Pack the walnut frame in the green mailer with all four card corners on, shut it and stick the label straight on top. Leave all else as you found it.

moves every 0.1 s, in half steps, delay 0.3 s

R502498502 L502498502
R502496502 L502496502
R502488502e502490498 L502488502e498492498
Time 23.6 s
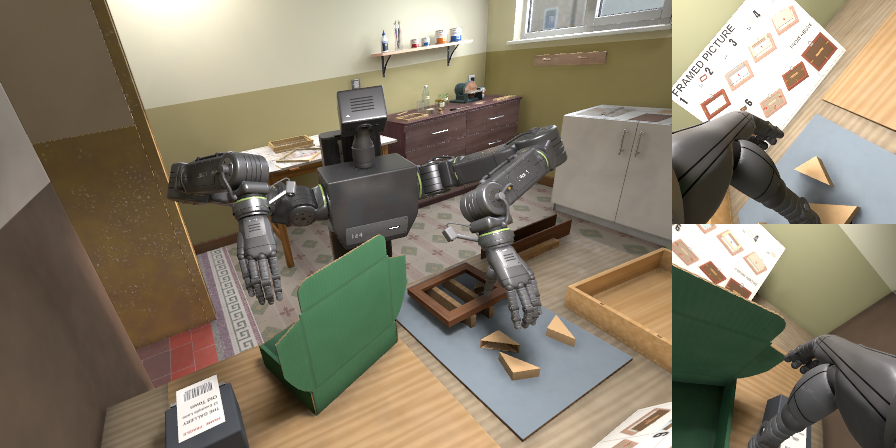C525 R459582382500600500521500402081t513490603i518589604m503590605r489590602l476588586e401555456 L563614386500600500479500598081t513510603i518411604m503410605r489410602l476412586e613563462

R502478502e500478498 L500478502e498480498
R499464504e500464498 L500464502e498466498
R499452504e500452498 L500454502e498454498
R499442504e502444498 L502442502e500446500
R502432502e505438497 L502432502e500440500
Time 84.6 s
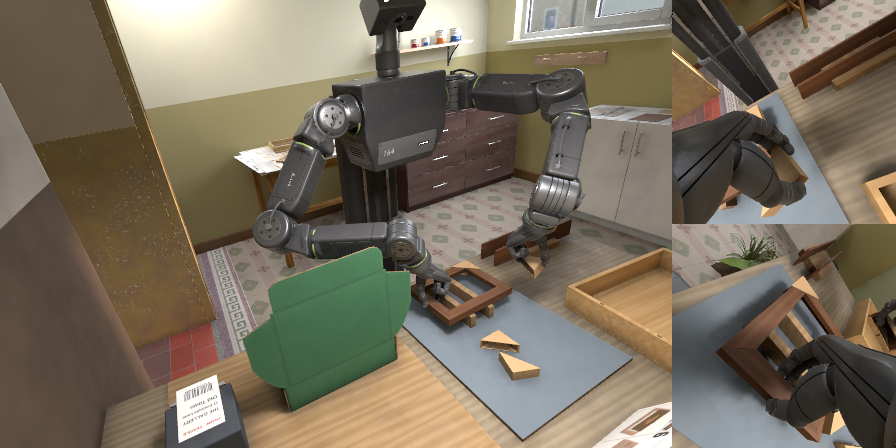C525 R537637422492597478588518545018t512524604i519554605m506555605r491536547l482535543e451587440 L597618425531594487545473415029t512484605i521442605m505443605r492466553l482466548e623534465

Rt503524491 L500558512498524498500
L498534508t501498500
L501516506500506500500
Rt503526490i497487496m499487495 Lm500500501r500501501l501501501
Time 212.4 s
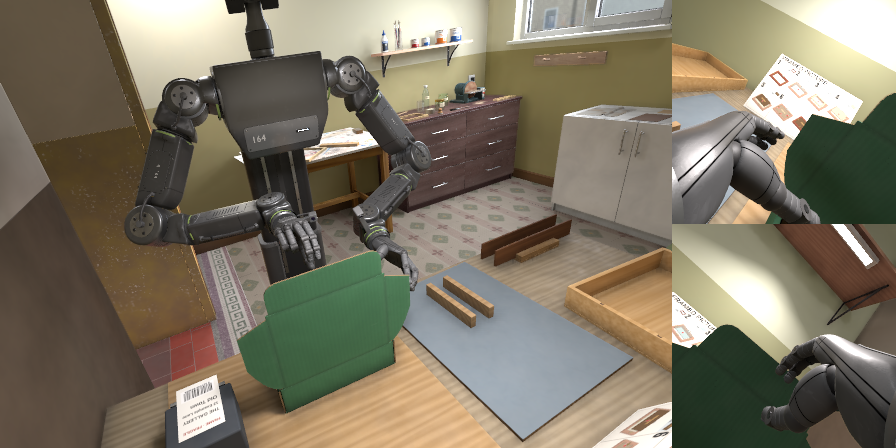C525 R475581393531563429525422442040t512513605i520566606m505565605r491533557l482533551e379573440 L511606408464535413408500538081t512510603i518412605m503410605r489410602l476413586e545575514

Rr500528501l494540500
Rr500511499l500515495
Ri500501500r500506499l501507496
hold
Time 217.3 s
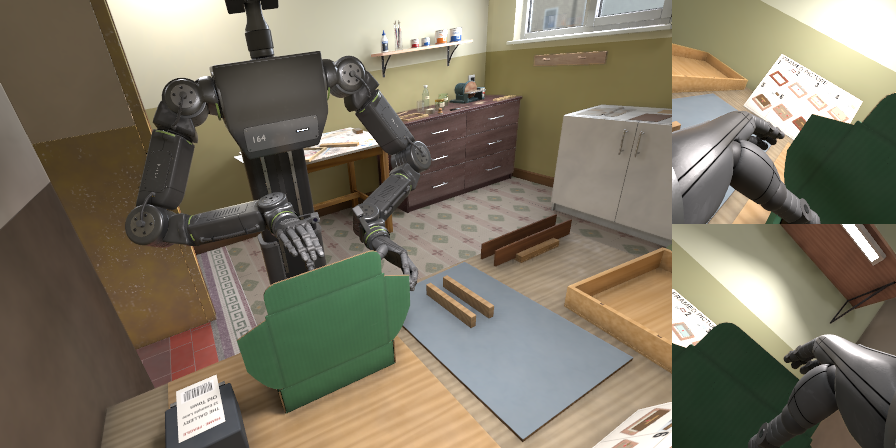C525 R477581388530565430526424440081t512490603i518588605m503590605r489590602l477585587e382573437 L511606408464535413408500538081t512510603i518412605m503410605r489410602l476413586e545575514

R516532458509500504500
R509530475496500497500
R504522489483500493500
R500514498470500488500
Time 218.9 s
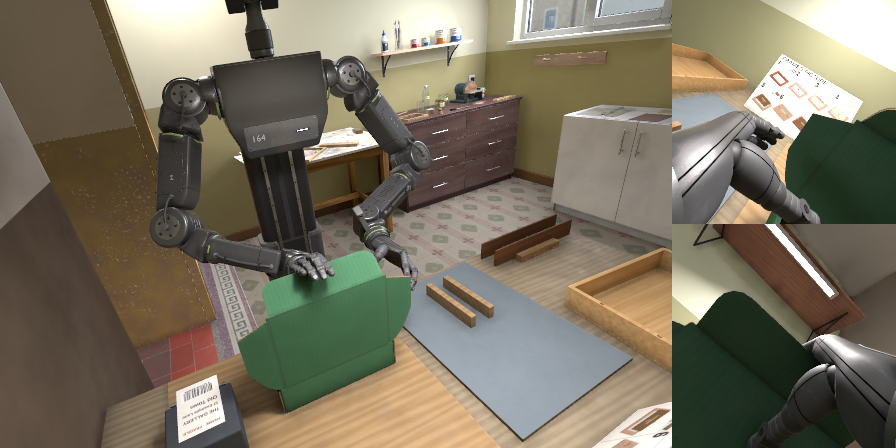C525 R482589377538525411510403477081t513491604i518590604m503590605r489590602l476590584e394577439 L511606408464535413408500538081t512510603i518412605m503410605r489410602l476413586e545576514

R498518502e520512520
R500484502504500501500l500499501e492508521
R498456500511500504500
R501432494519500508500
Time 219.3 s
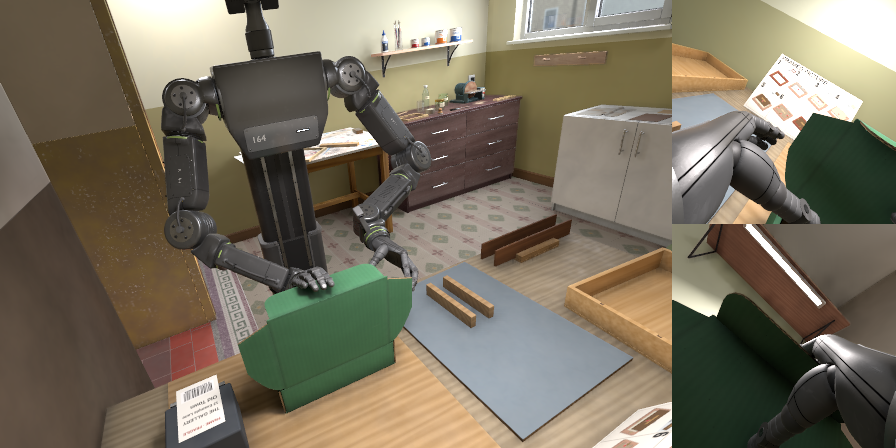C525 R482596379539514409506401487081t513490603i518589604m503590605r489590602l476588586e399580443 L511606408464535413408500538081t512510603i518412605m503410605r489410602l476413586e545576515

R502422492523500509500
R493428517523500509500
R478444551519500506500l500501500
R459464582518500504500e435508548
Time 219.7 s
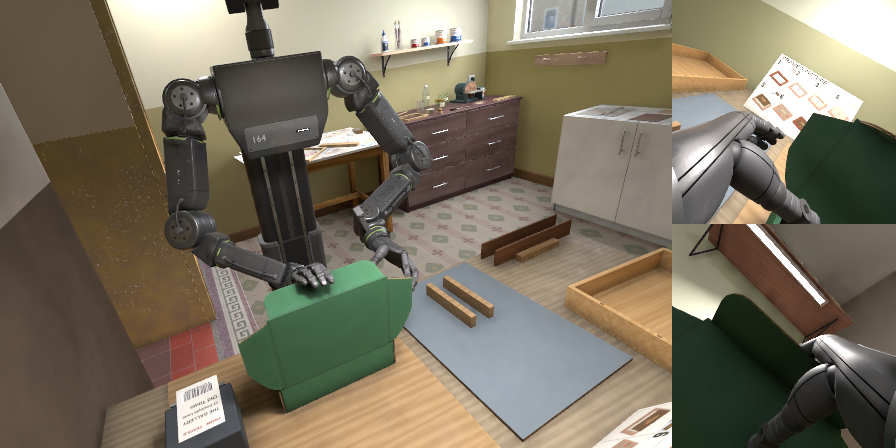C525 R482592378538519410508402482081t513490603i518589604m503590605r489590602l476587586e396581446 L511606408464535413408500538081t512510603i518412605m503410605r489410602l476413586e545575515

R448480596520500500500e430504555
R440496584528500493500
R436510563534500484500
R437520538539502477500
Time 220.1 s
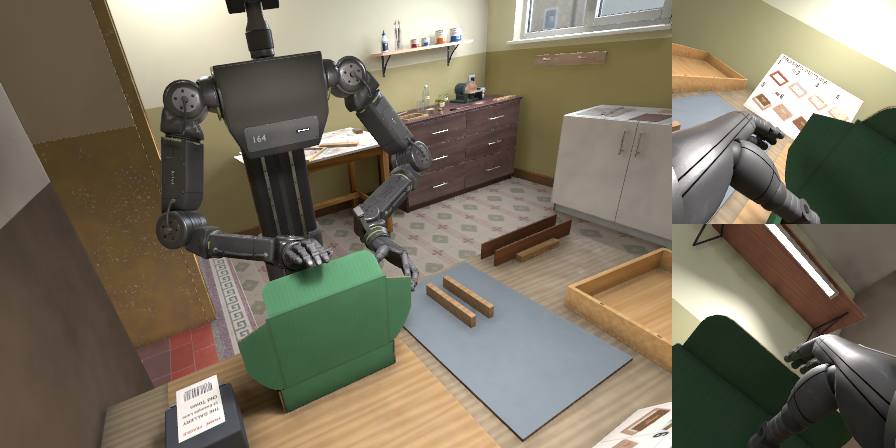C525 R480583383537532413512405470081t513490603i518589604m503590605r489590602l476587586e388582451 L511607408464535413408500538081t512510603i518412605m503410605r489410602l476413586e545575515

R438524524542502476500
R440526515542502474500
R443526511542502474500
R446528506540502471500
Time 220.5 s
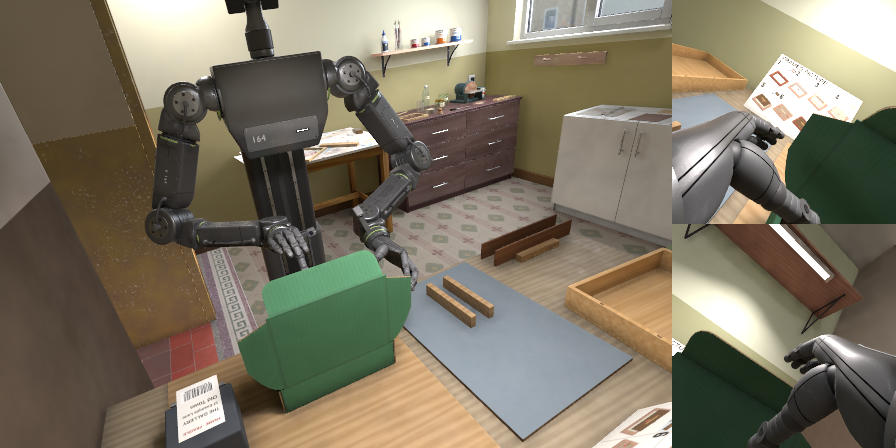C525 R470584395540544420506411454081t513490603i518589604m503590605r489590602l476586587e377581460 L511606408464535413408500538081t512510603i518412605m503410605r489410602l476413586e545575515

R447528500541502469500
R451528492539500467500
R452528486537500467500l500502499
R455528479535502466500
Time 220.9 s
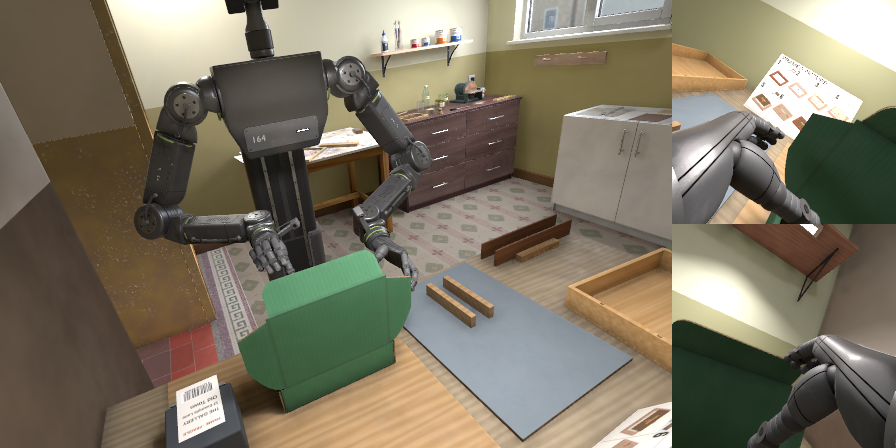C525 R461589397547556431493425434081t513490603i518589604m503590605r489590602l476586587e369579464 L511606408464535413408500538081t512510603i518412605m503410605r489410602l476413586e545575515

R456530475536502464500
R459530469534502464500
R462530464534502462500
R466530456532502462500
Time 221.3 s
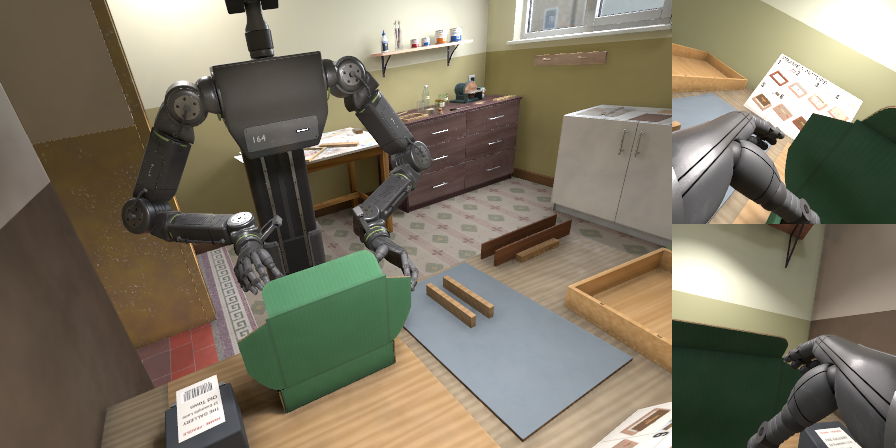C525 R453594396558559444481443420081t513490603i518589604m503590605r489590602l476587586e362575465 L511606408464535413408500538081t512510603i518412605m503410605r489410602l476413586e545576515

R469530449531502459500e486484479
R473530442527500458500e493488474
R474532436525502458500e504496478
R478530435524502460500e513506484
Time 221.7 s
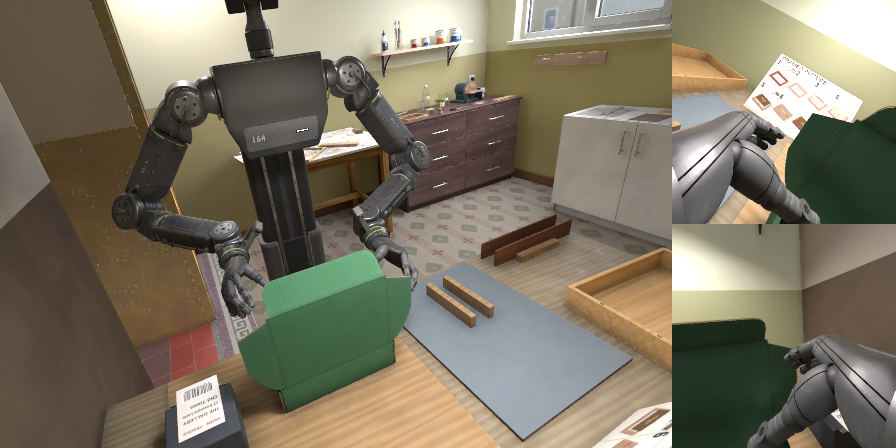C525 R448599390570556455470465411081t513490603i518589604m503590605r489590602l476588586e358571463 L511606408464535413408500538081t512510603i518412605m503410605r489410602l476413586e545576515

R480528437522502464500
R485522450518502469500
R489516463513502478500
hold
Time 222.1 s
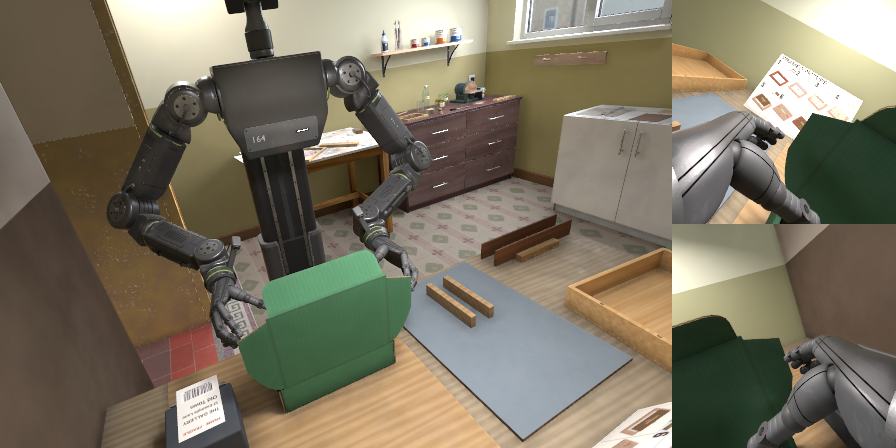C525 R444604380581544462464486408081t513490603i518589604m503590605r489590602l476588586e358570460 L511606408464535413408500538081t512510603i518412605m503410605r489410602l476413586e545575515

R497502493503500495500
hold
R500498502
hold
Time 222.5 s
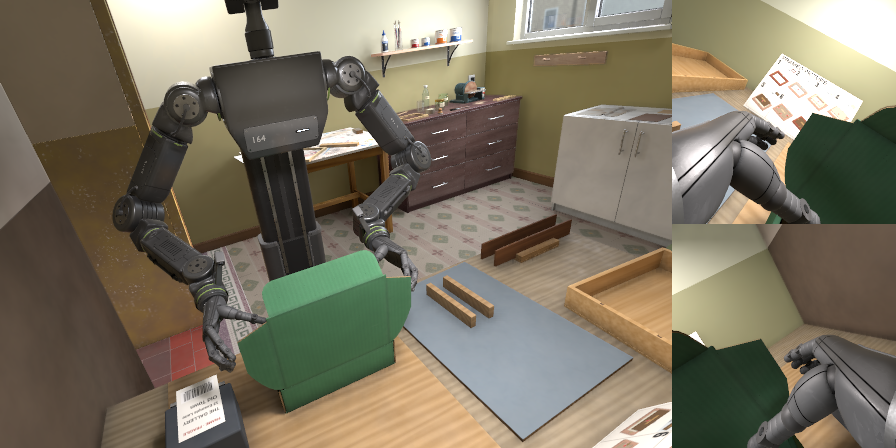C525 R442606373587535465462499407081t513490603i518589604m503590605r489590602l476588586e361572459 L511606408464535413408500538081t512510603i518412605m503410605r489410602l476413586e545576515

hold
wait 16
R505498485500494500500 L507498485498504500500
R513498466500488500500 L515498466498510500500
R524498444500478500500 L524498442500518500500
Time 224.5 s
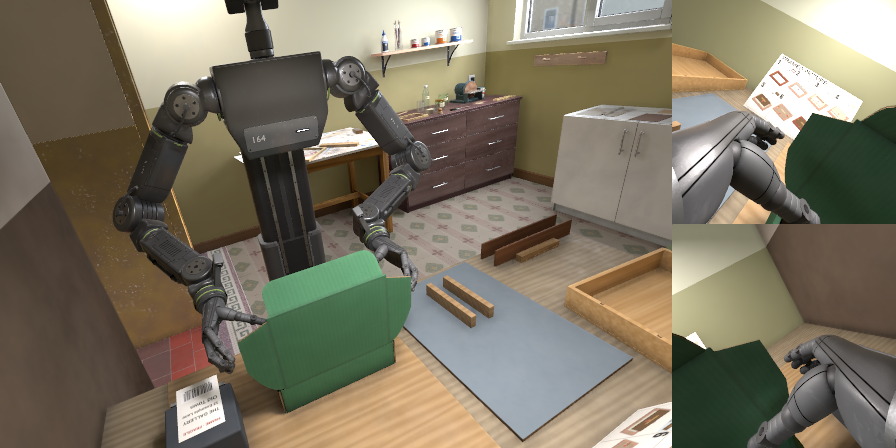C525 R442606373587534465463500407081t513490603i518589604m503590605r489590602l476588586e361572459 L511606408464535413408500538081t512510603i518412605m503410605r489410602l476413586e545576515

R532500433500476500500 L531500427500522500500
R541500447500480500500 L531500418500524500500
R548498473500492500500 L524500421500522500500
R544498494500508502500 L503498435
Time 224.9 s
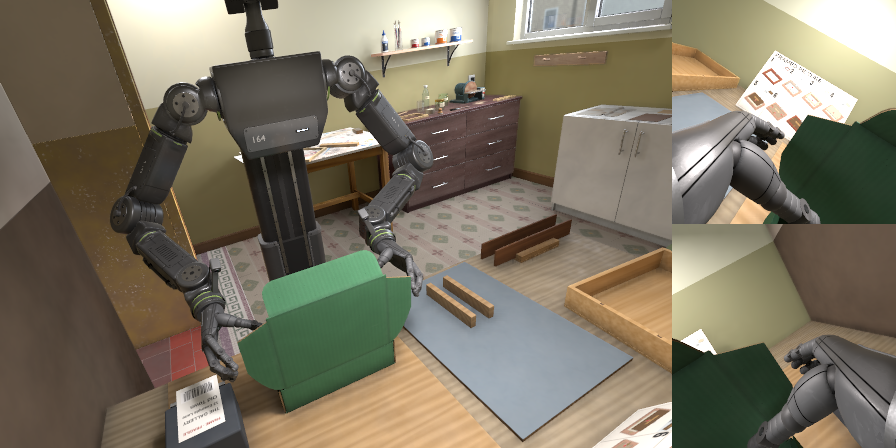C525 R444607367590534472470500405081t513490603i518589604m503590605r489590602l476588586e362572454 L513606402459534415410500544081t512510603i518412605m503410605r489410602l476413586e546575512

R536496503500522500500 L483496452500502500500
R528496504500532500500 L474496468500488500500
R522498502500538500500 L474498478500476500500
R513498505500540500500 L481498484500466500500
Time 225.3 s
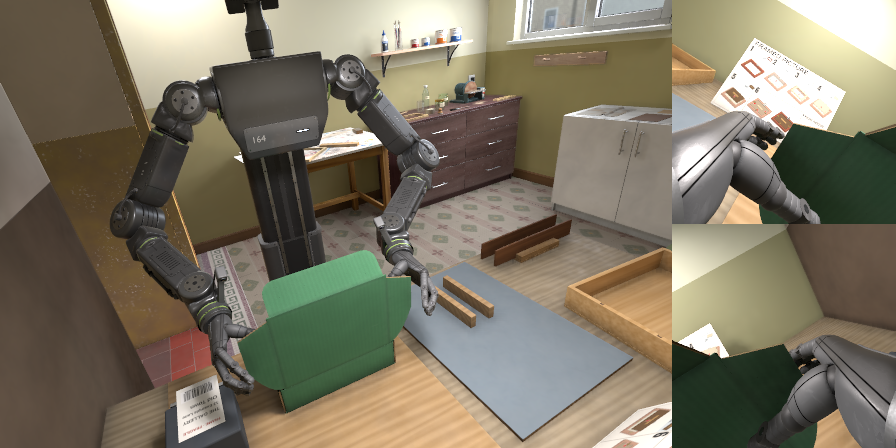C525 R452607362591534475473500404081t513490603i518589604m503590605r489590602l476588586e367571446 L516607389450534420415500553081t512510603i518412605m503410605r489410602l476413586e548572503

R506500509500542500500 L484500489500462500500
R499500514500544500500 L487500495500458500500
R498498518500546500500 L489500506500456500500e441524480
R498498522500544500500 L491498513500456500500
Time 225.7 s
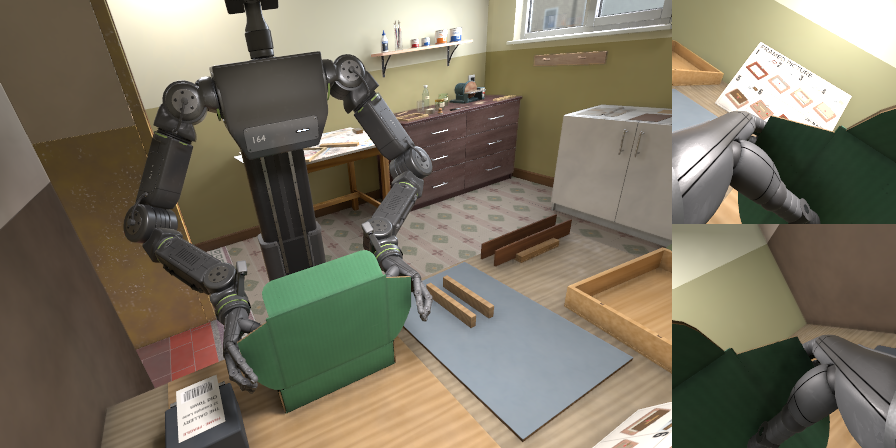C525 R455606361583534457454500411081t513490603i518589604m503590605r489590602l476588586e373575448 L512606385460534415409500542081t512510603i518412605m503410605r489410602l476413586e542575497

R501498525500540500500 L491498516500456500500
R508498530498528500500 L487498516500458500500
R516498534 L480498516500462500500i500499499
R523498537498502500500 L473498515500472498500
